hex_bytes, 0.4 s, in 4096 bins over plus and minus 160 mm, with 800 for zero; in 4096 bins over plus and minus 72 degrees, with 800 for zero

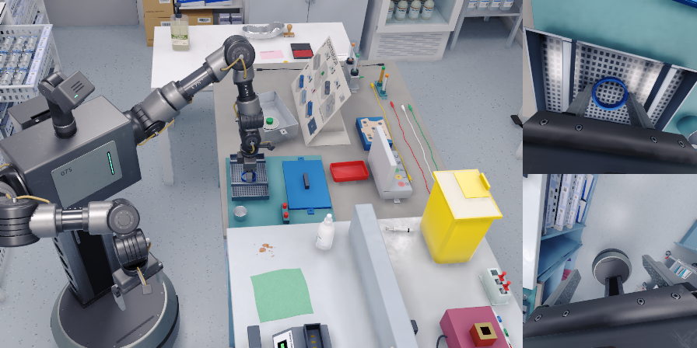R -278 1279 782, 0 100 0, -74 0 -68, 110. L 6 1500 1443, 0 100 0, 8 0 -100, 59. Base. Camera 1532, 3 72 69, 100 -4 0

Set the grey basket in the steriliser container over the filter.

80080080080080080000087569749D7FD8007D68E7800800800
